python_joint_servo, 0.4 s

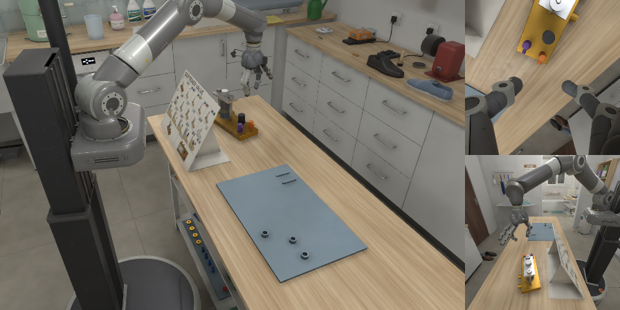R joints -35 53 6 62 -27 76 -30, 610 442 237, 0 0 -100, 65 76 0, 59, tips 0 -42 176, 30 125 157, 0 40 178, -30 125 157. Torso joints 881. Base. Camera 268 -1061 936, 14 81 -57, 99 -17 0
arm.servo_j([-0.616, 0.931, 0.113, 1.087, -0.470, 1.332, -0.517])
arm.gripper.move(0.059)
arm.move_thumb(0.000, -0.042, 0.176)
arm.move_index(0.030, 0.125, 0.157)
arm.move_middle(0.000, 0.040, 0.178)
arm.move_ring(-0.030, 0.125, 0.157)
torso.move(0.881)
base.move(0.000, 0.000, 0.000)

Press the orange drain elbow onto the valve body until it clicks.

finish()
